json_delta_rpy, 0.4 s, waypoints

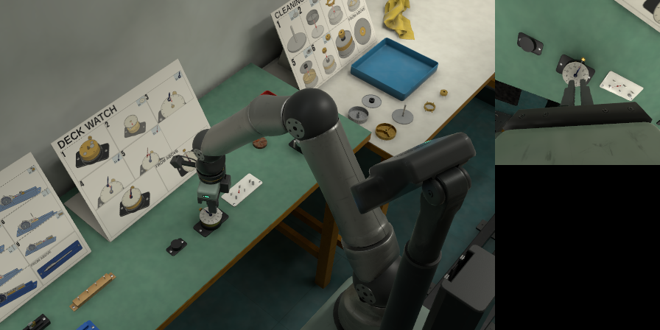R 517 12 928, 0 0 -100, 52 -85 0, 10. Camera -234 702 2218, 45 -49 -74, -74 -67 0

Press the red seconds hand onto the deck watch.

{"arm": {"position": {"x": 5.4, "y": -46.7, "z": 2.3}, "rotation": {"roll": 0.2, "pitch": 0.0, "yaw": 44.6}}}
